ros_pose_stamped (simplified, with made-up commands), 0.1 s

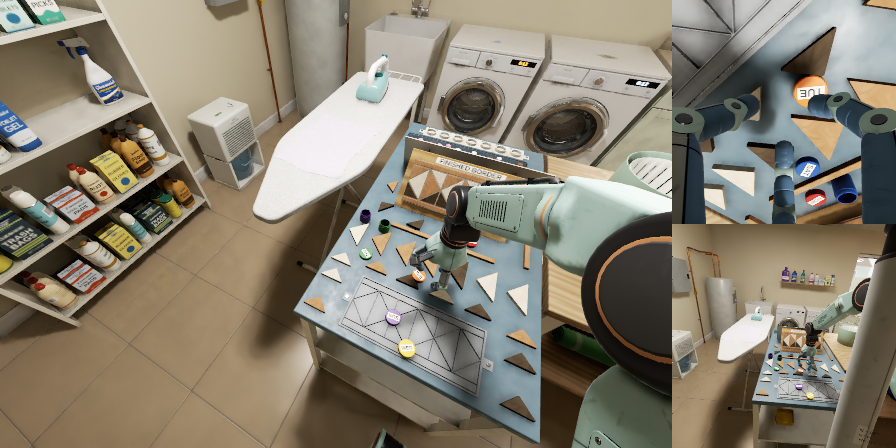R 450 249 66, -1 0 -100, 85 52 -1, 47, tips 0 -32 146, 27 16 146, -27 16 146. Base. Camera 37 256 665, 51 38 -77, 60 -80 0
pose: {position: {x: 0.4502, y: 0.2491, z: 0.0660}, orientation: {x: -0.490, y: -0.871, z: 0.005, w: 0.005}}
gripper: {position: 0.0469}
thumb: {thumb_x: 0.0000, thumb_y: -0.0318, thumb_z: 0.1464}
index: {index_x: 0.0270, index_y: 0.0156, index_z: 0.1462}
middle: {middle_x: -0.0271, middle_y: 0.0157, middle_z: 0.1460}
base: {forward: 0.0000, left: 0.0000, turn_left: 0.000}

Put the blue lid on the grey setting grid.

pose: {position: {x: 0.5042, y: 0.2378, z: 0.0625}, orientation: {x: -0.557, y: -0.831, z: 0.002, w: 0.000}}
gripper: {position: 0.0477}
thumb: {thumb_x: 0.0000, thumb_y: -0.0322, thumb_z: 0.1465}
index: {index_x: 0.0275, index_y: 0.0158, index_z: 0.1463}
middle: {middle_x: -0.0276, middle_y: 0.0159, middle_z: 0.1461}
base: {forward: 0.0000, left: 0.0002, turn_left: 0.000}
